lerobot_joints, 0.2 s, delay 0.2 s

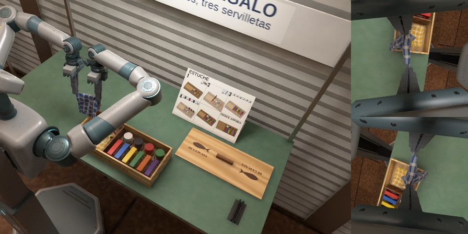R joints 108 28 -91 112 119 -95 -17, 462 -88 242, -20 -5 -98, 96 21 -21, 2. L joints 117 24 -100 115 125 -80 11, 431 39 243, -22 -5 -98, -94 -26 22, 2. Torso joints 694. Base. Camera -308 -882 1390, 59 26 -77, 49 -87 8
{"right_j1.pos": 108.0, "right_j2.pos": 27.5, "right_j3.pos": -90.6, "right_j4.pos": 112.1, "right_j5.pos": 118.8, "right_j6.pos": -94.8, "right_j7.pos": -17.2, "right_grip.pos": 1, "left_j1.pos": 116.6, "left_j2.pos": 24.0, "left_j3.pos": -99.9, "left_j4.pos": 115.0, "left_j5.pos": 125.2, "left_j6.pos": -79.5, "left_j7.pos": 10.5, "left_grip.pos": 1, "t1.pos": 694.3, "forward.pos": 0.0, "left.pos": 0.0, "turn_left.pos": 0.0}

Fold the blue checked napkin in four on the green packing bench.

{"right_j1.pos": 109.2, "right_j2.pos": 36.9, "right_j3.pos": -91.3, "right_j4.pos": 121.9, "right_j5.pos": 124.2, "right_j6.pos": -93.6, "right_j7.pos": -9.2, "right_grip.pos": 2, "left_j1.pos": 114.5, "left_j2.pos": 16.3, "left_j3.pos": -96.6, "left_j4.pos": 113.3, "left_j5.pos": 128.2, "left_j6.pos": -79.1, "left_j7.pos": 9.1, "left_grip.pos": 2, "t1.pos": 694.1, "forward.pos": 0.0, "left.pos": 0.0, "turn_left.pos": 0.0}
